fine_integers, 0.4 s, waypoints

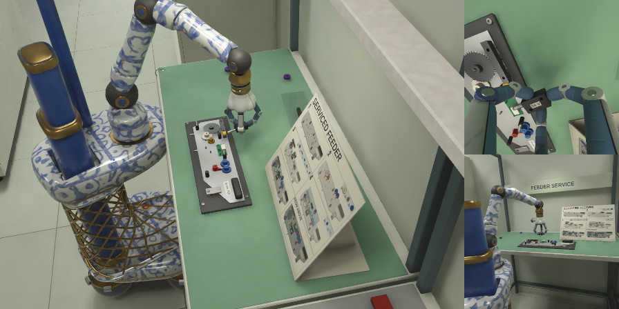R 321 -360 55, 0 -1 -100, 34 -94 1, 25, tips 0 -22 132, 16 8 132, -18 10 132. Base. Camera -354 -1441 1093, 37 64 -67, 83 -55 -7
32130,-35997,5490,30882,5335,-33,2470,0,-2248,13230,1551,837,13152,-1839,1003,13222,0,0,0

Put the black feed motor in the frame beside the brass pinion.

28279,-35639,5897,31095,-3786,-12,973,0,-1797,12951,1551,736,13152,-1439,403,12822,-10,-11,0
